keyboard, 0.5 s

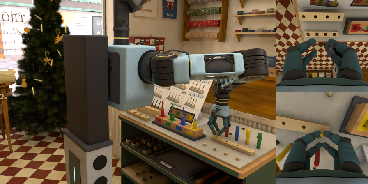R 384 430 1054, 0 100 0, -76 0 65, 5, tips 19 -10 131, 19 11 131, -19 7 131, -19 -7 131. L 16 286 1378, 0 100 -1, 61 -1 -79, 30, tips 18 23 131, 19 -23 131, -19 -23 131, -19 23 131. Base. Camera 481, 0 23 97, 100 -1 0

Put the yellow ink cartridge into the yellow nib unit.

R> a1 r9 s1 x5 L> x1
